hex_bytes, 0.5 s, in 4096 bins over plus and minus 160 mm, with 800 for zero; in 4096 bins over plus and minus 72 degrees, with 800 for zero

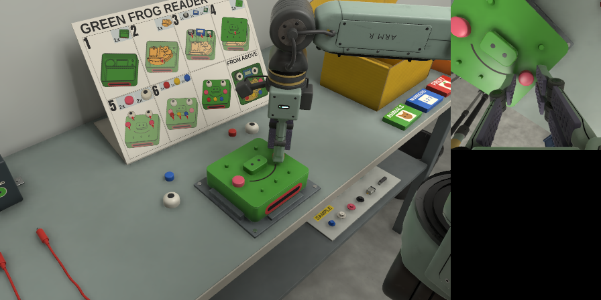R 100 477 585, 0 100 0, 15 0 99, 29. Camera 555, -1 64 77, 100 1 0

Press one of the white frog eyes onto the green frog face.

B1C67066C6A998B8F88CE
